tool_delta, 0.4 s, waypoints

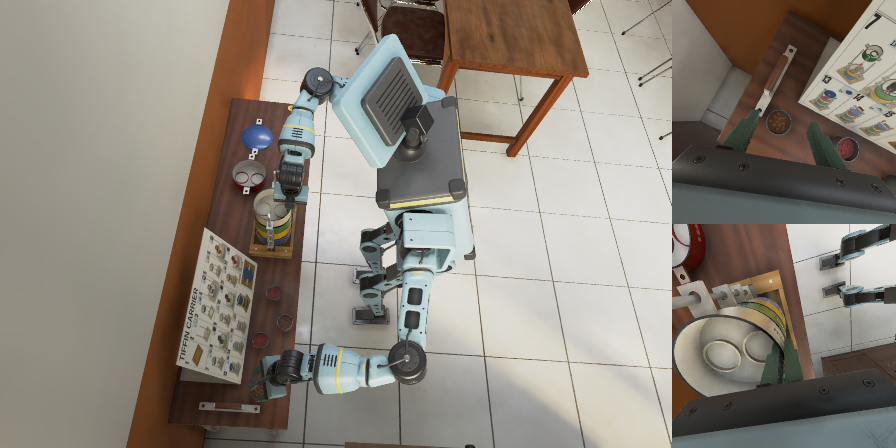R -19 1401 802, 0 100 0, 100 0 -7, 4. L -89 1461 224, -46 88 -10, -22 0 98, 67. Base. Camera 1586, 9 88 47, 100 -10 0

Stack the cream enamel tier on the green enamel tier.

R500500507500500500496 L500500500 B500500500
